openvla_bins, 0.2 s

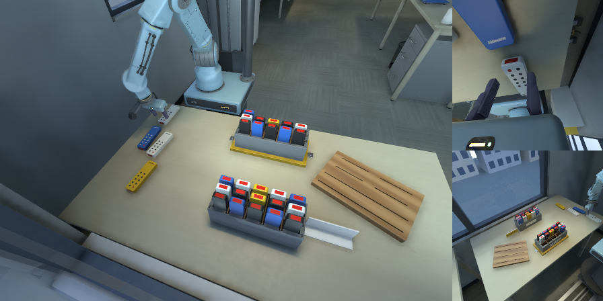R -321 -168 932, 12 49 86, -93 -24 27, 50. Base. Camera 624, -5 -66 -75

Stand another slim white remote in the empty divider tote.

130 136 137 128 128 128 177 128 128 128
